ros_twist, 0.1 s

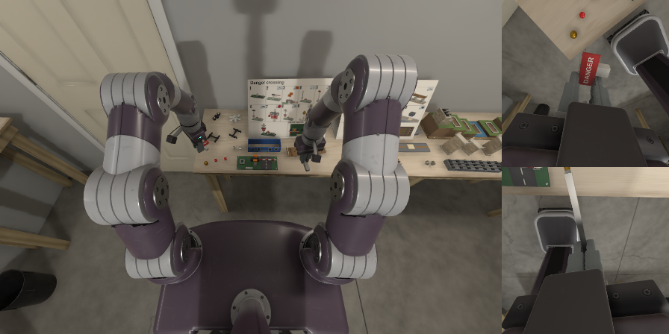R 421 -211 201, -3 -4 -100, 19 -98 3, 6. L 475 216 207, -2 3 -100, -76 -64 -1, 20. Base. Head 0 60. Camera 9 2 859, 50 0 -87, 0 -100 0

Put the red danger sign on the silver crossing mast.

right_twist: {linear: {x: 0.000, y: 0.000, z: 0.000}, angular: {x: 0.00, y: 0.00, z: 0.00}}
right_gripper: {position: 0.000}
left_twist: {linear: {x: 0.000, y: 0.000, z: 0.000}, angular: {x: 0.00, y: 0.00, z: 0.00}}
left_gripper: {position: 0.000}
cmd_vel: {linear: {x: -0.013, y: 0.048}, angular: {z: 0.01}}
head: {pan: 0.00, tilt: 0.00}
